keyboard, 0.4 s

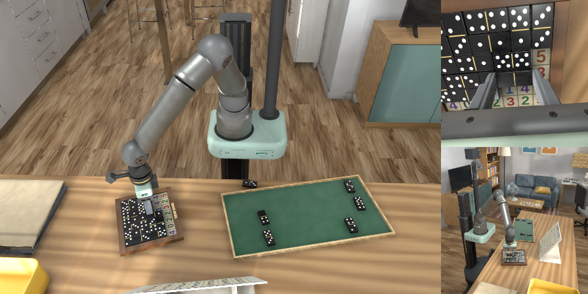R -258 873 713, 0 100 0, -29 0 96, 50. Base. Camera 912, -2 66 75, 100 3 0

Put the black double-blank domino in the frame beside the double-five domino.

> z14
